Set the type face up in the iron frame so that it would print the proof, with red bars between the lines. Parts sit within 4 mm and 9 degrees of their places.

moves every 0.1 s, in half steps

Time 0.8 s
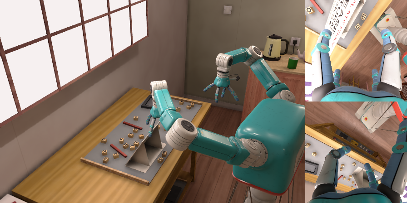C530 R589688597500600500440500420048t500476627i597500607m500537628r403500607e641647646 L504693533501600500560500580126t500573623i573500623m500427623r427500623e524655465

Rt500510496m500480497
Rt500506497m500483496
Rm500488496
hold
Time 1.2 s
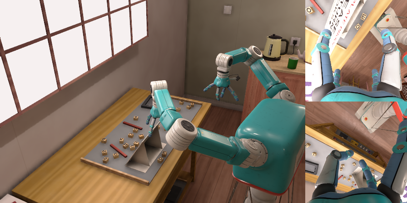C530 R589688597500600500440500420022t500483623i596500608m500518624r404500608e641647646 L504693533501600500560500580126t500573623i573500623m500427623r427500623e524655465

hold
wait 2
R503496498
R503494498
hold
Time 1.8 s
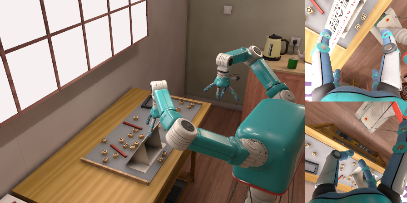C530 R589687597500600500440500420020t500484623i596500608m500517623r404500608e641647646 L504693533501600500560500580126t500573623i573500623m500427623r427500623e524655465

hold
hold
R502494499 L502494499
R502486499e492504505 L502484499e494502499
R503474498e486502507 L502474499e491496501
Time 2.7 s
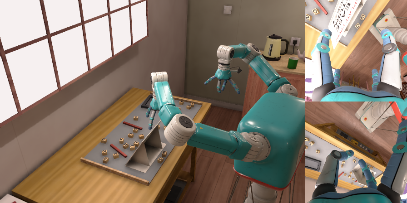C530 R589675597500600500440500420020t500484623i596500608m500517623r404500608e638643647 L504681532500600500560500580126t500573623i573500623m500427623r427500623e523650465

R501454497e494472499 L500454500e498472504
R502460499e496472501 L502462499e497472502
R502458499e496470501 L502458499e498468501
R502456499e496468501 L502454499e499466503
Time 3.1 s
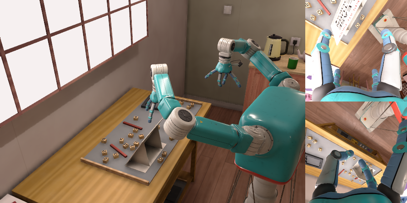C530 R589666597500600500440500420020t500484623i596500608m500517623r404500608e637637647 L504672533500600500560500580126t500573623i573500623m500427623r427500623e522643466

R502454499e496468498 L502454499e499466503
R502458499e497470499 L502460499e499468503
R502462499e496472501 L502462499e499470503
R502462499e496472501 L502462499e498470501
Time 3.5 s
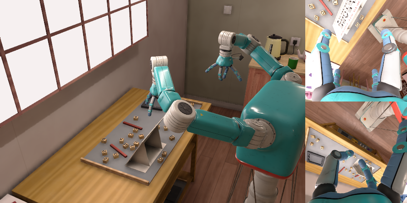C530 R589657597500600500440500420020t500484623i596500608m500517623r404500608e636630646 L504663533500600500560500580126t500573623i573500623m500427623r427500623e522636467

R502460499e497470499 L502460499e498468504
R502462499e497470499 L502460499e498468504
R502462499e496470501 L502460499e497470502
R502458499e496468501 L502458499e498468504
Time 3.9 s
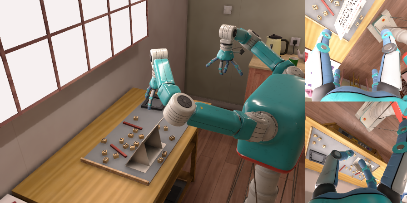C530 R589649597500600500440500420020t500484623i596500608m500517623r404500608e635623646 L504655533500600500560500580126t500573623i573500623m500427623r427500623e522629467

R502456499e496468501 L500456500e498466504
R502454499e494468499 L502456499e498466504
R502456499e494470499 L502456499e498468504
R502460499e493474500 L502460499e498472504
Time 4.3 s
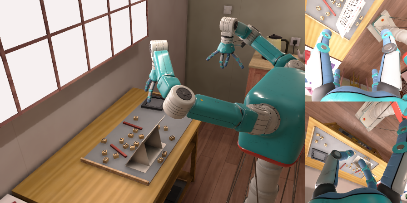C530 R589640597500600500440500420020t500484623i596500608m500517623r404500608e634616646 L504646533500600500560500580126t500573623i573500623m500427623r427500623e521622468

R502468499e494478502 L502466499e497476502
R502478499e495484503 L502476499e496482501
R502488499e494496502 Le496496501
L502496499
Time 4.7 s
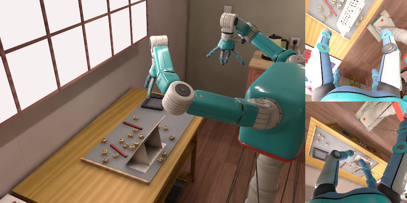C530 R589636597500600500440500420020t500484623i596500608m500517623r404500608e633613647 L504643533500600500560500580126t500573623i573500623m500427623r427500623e520618468

L502498499499500498500
L502494499
hold
hold
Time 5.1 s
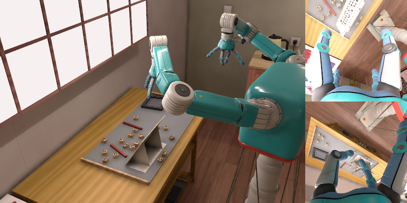C530 R589636597500600500440500420020t500484623i596500608m500517623r404500608e632613646 L504642533501600500560500580126t500573623i573500623m500427623r427500623e520618468

B501500503
B503500511
B505500521
R501498497 B507501531
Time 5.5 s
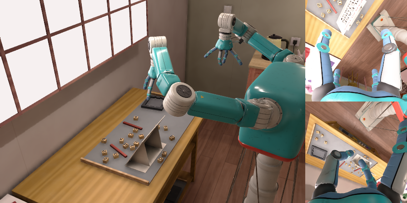C530 R585636596500600500444500417020t500484623i596500608m500517623r404500608e628613647 L503642529501600500557500582126t500573623i573500623m500427623r427500623e521618466

L501496494 B509502538
L500498496 B510503544
B512505549
R497498499 B515506555
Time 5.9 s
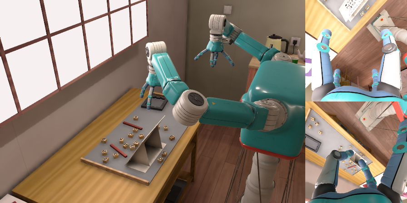C530 R574636591500600500456500410020t500484623i596500608m500517623r404500608e608613647 L502642512501600500545500589126t500573623i573500623m500427623r427500623e529618452

B517509555
B517511553
L500498500 B518513555
B519516556
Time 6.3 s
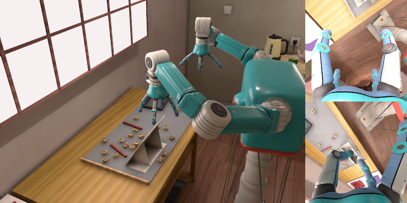C530 R553636578500600500480500402020t500484623i596500608m500517623r404500608e575613642 L503642483500600500520500598126t500573623i573500623m500427623r427500623e543618434

B520518557
L498498498500498500500 B520520558
B521523559
B521526556
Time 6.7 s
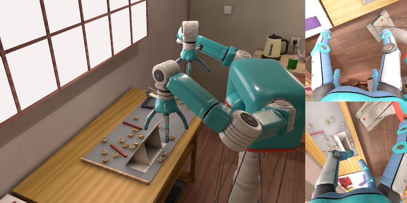C530 R537636561500600500504500400020t500484623i596500608m500517623r404500608e543613629 L511642457500600500495500600126t500573623i573500623m500427623r427500623e562618419

B522528554
L500498500 B523530551
R500498498 B522532548
B520534543
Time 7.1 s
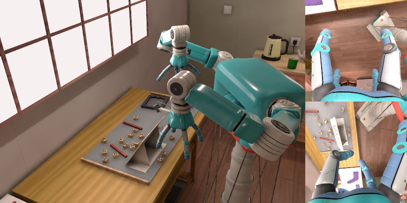C530 R525636543500600500525500403020t500484623i596500608m500517623r404500608e516613610 L522642436500600500474500597126t500573623i573500623m500427623r427500623e580618410

B519536536
B517538528
B514539521
B511541514
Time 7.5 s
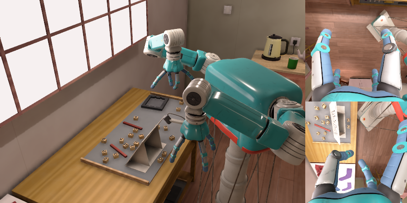C530 R518637529500600500539500408020t500484623i596500608m500517623r404500608e499613593 L531642423500600500460500592126t500573623i573500623m500427623r427500623e594618405

B509542505
L503496504 B506543496
R503496504 L501496503500502500500 B503544488
hold
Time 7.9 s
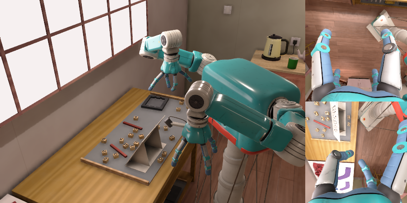C530 R516636527500600500540500409020t500484623i596500608m500517623r404500608e494613588 L530642421500600501460500592126t500573623i573500623m500427623r427500623e596618404

hold
hold
hold
hold
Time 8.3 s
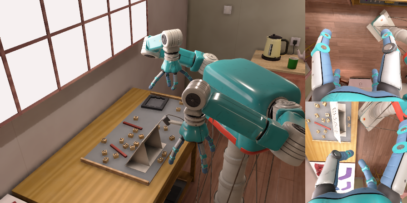C530 R517636528500600500539500408020t500484623i596500608m500517623r404500608e496613591 L529642422500600501461500592126t500573623i573500623m500427623r427500623e593618404

hold
R504498502
hold
hold
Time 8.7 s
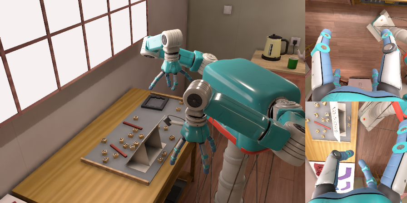C530 R517636528500600500540500408020t500484623i596500608m500517623r404500608e495613590 L530642422500600500460500592126t500573623i573500623m500427623r427500623e594618404

B500500500
E491501
E469502
E437504
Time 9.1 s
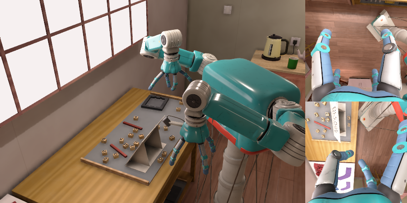C530 R516636528500600500540500408020t500484623i596500608m500517623r404500608e495613590 L530642422501600501460500592126t500573623i573500623m500427623r427500623e594618404

E405506
E378507
E362508
E359509
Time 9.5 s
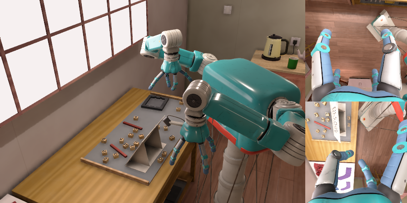C530 R516636528500600500540500408020t500484623i596500608m500517623r404500608e495613590 L530642422501600501460500592126t500573623i573500623m500427623r427500623e594618404

E369508
E390507
E422505
hold
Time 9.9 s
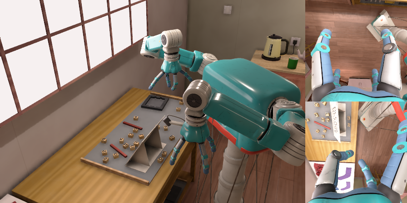C530 R517636528500600500540500408020t500484623i596500608m500517623r404500608e495613590 L530642422500600501460500592126t500573623i573500623m500427623r427500623e594618404

hold
hold
hold
hold
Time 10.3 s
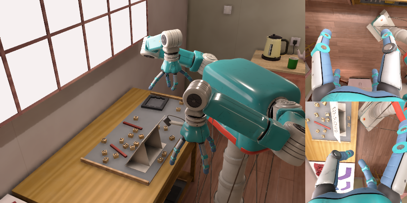C530 R517636528500600500540500408020t500484623i596500608m500517623r404500608e495613590 L530642422500600501460500592126t500573623i573500623m500427623r427500623e594618404

hold
hold
hold
R498500501
R493504500498502497500
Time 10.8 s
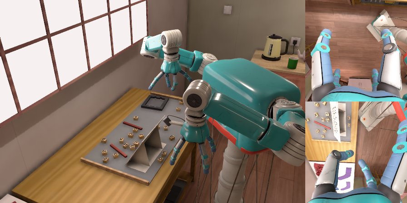C530 R516637528500600500540500408020t500484623i596500608m500517623r404500608e495613590 L530642422500600501460500592126t500573623i573500623m500427623r427500623e594618404

R483508500494504495500
R474512501491506494500e488532514
R466518504491506494500e486540518
R457526506490508493500e485548523
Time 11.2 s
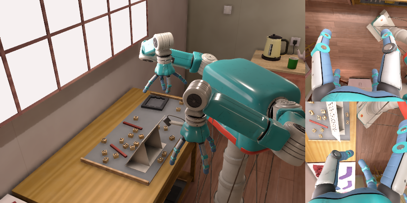C530 R509641528505600494536492407020t500484623i596500608m500517623r404500608e493619593 L530642422500600501460500592126t500573623i573500623m500427623r427500623e594618404

R450530506487512489500e485554530
R444538511487514489500e486564535
R434546518486516490500e488572538
R429554524486520490500e493572545
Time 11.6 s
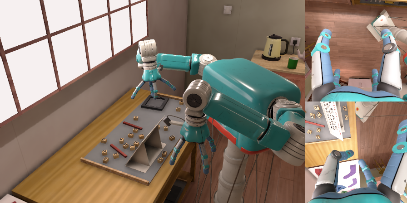C530 R496650530512598482524480405020t500484623i596500608m500517623r404500608e489633601 L530642422500600501460500592126t500573623i573500623m500427623r427500623e594618404

R424562532489522491500e497576551 Le500502500
R423568543490524493500e504578554
R422578553491526494500e511582561
R423586565494528495500e518578563
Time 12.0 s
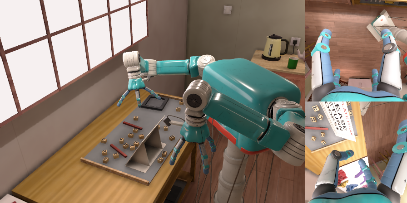C530 R478667540513595473504472404020t500484623i596500608m500517623r404500608e490650613 L530642422500600501460500592126t500573623i573500623m500427623r427500623e594618404

R427592577495528496500e526576567
R432594588499530498500e533570570
R440598599504530499500e539566568
R449598608507530500500e545560566
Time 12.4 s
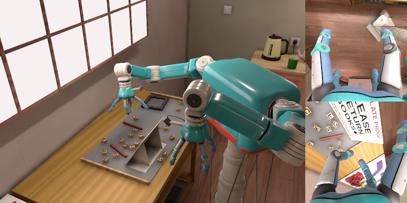C530 R464689561509595471482473406020t500484623i596500608m500517623r404500608e497666628 L530642422500600501460500592126t500573623i573500623m500427623r427500623e594618404

R459598618510528500500e549554566
R471592621511526502500e551544564
R481586624514524502500e553538560
R490578623517522503500e551530554
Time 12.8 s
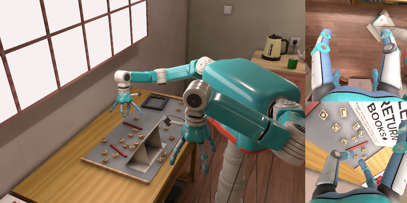C530 R457710588503598478464481409020t500484623i596500608m500517623r404500608e509676642 L530642422501600501460500592126t500573623i573500623m500427623r427500623e594618404

R498570617518520502500e549520551
R504562613517518500500e547516545
R508550605517514500500e543512540
R512540592516512501500e539510534
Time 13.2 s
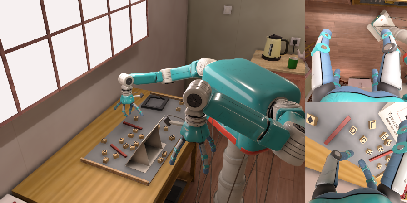C530 R458723612500600491453492412020t500484623i596500608m500517623r404500608e519680652 L530642422500600500460500592126t500573623i573500623m500427623r427500623e594618404

R513532580514510500500e534506527
R513524567513508501500e528502522
R510516549510506500500e522502517
R508508531
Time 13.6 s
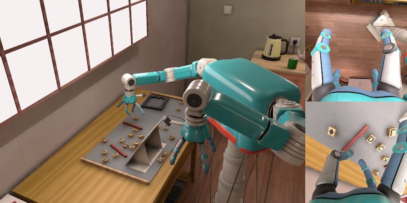C530 R460728625500600499448499414020t500484623i596500608m500517623r404500608e525681657 L530642422500600500460500592126t500573623i573500623m500427623r427500623e594618404

R504504517503502500500
hold
hold
R503508498
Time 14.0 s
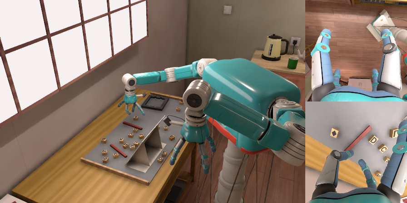C530 R460729627500600500448500415020t500484623i596500608m500517623r404500608e526681658 L530642422500600501460500592126t500573623i573500623m500427623r427500623e594618404

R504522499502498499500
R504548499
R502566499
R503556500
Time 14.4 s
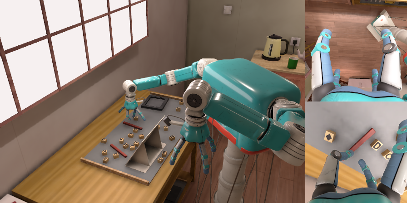C530 R461741626501600501448501414020t500484623i596500608m500517623r404500608e527685656 L530642422500600500460500592126t500573623i573500623m500427623r427500623e594618404

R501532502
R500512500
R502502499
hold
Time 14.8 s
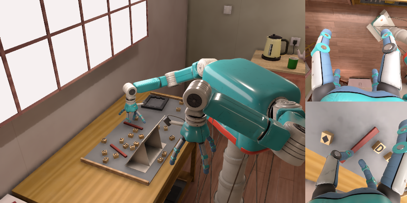C530 R461744626500600501448501414020t500484623i596500608m500517623r404500608e527686655 L530642422500600500460500592126t500573623i573500623m500427623r427500623e594618404

hold
hold
hold
R501490502
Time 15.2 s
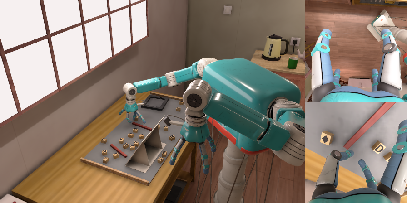C530 R461744626500600501448501414020t500484623i596500608m500517623r404500608e527686655 L530642422500600500460500592126t500573623i573500623m500427623r427500623e594618404

R501484502
R507484503
R515490504
R531500510
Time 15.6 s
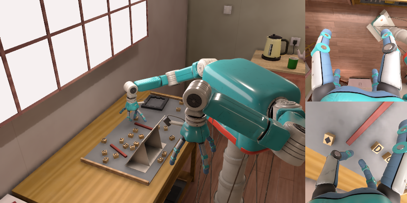C530 R463741627500600501448501414020t500484623i596500608m500517623r404500608e528685657 L530642422500600501460500592126t500573623i573500623m500427623r427500623e594618404

R546508513500498500500
R543508511
R527506507
hold
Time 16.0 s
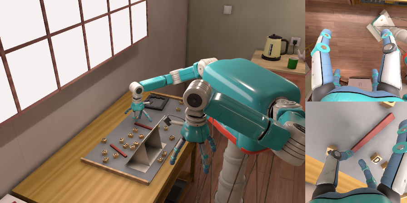C530 R471743629500600500449501414020t500484623i596500608m500517623r404500608e535685661 L530642422500600501460500592126t500573623i573500623m500427623r427500623e594618404

hold
hold
R503498500
R503496500
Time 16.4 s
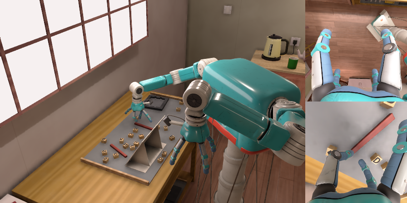C530 R471743629500600500449501414020t500484623i596500608m500517623r404500608e535686661 L530642422500600500460500592126t500573623i573500623m500427623r427500623e594618404

R501488502
R503482500
R517490496
R530500491
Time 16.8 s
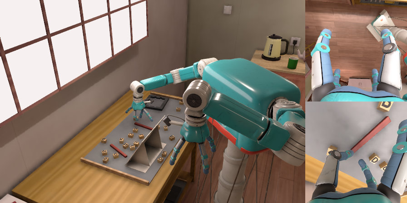C530 R473742628500600501449501414020t500484623i596500608m500517623r404500608e536685662 L530642422500600501460500592126t500573623i573500623m500427623r427500623e594618404

R535508490
R530508491
R518504494
R506500498
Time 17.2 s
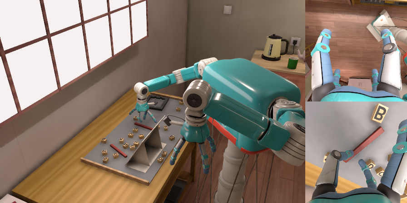C530 R478743627500600501449501414020t500484623i596500608m500517623r404500608e540686664 L530642422500600500460500592126t500573623i573500623m500427623r427500623e594618404

hold
R501498502
R501496502
R501490502
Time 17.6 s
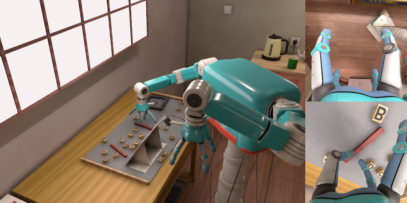C530 R478743627500600500449501414020t500484623i596500608m500517623r404500608e540686664 L530642422500600500460500592126t500573623i573500623m500427623r427500623e594618404

R503486500
R505490497
R510496493
R514504492
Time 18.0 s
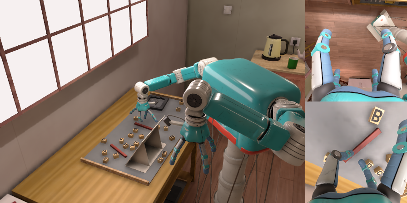C530 R479742626500600501449501414020t500484623i596500608m500517623r404500608e540685664 L530642422500600500460500592126t500573623i573500623m500427623r427500623e594618404

R514510492
R511506495
hold
hold
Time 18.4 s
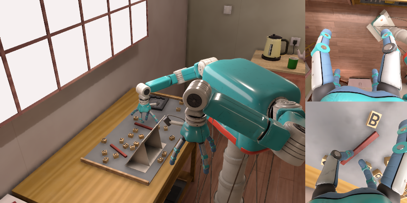C530 R481743625500600500449501414020t500484623i596500608m500517623r404500608e542686664 L530642422500600500460500592126t500573623i573500623m500427623r427500623e594618404

hold
R500506500
R497514500
R496526498
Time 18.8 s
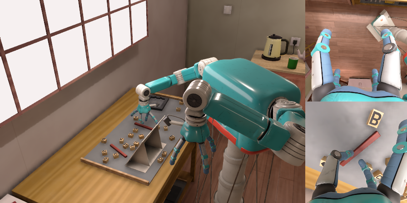C530 R480746625500600500449501414020t500484623i596500608m500517623r404500608e541687664 L530642422500600500460500592126t500573623i573500623m500427623r427500623e594618404

R498534497498500501500
R499532498
R500522500
R500512500
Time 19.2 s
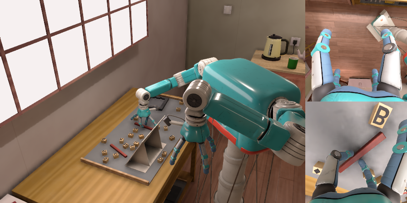C530 R480752624500600500449500414020t500484623i596500608m500517623r404500608e542690662 L530642422500600500460500592126t500573623i573500623m500427623r427500623e594618404

R500506500
hold
hold
hold
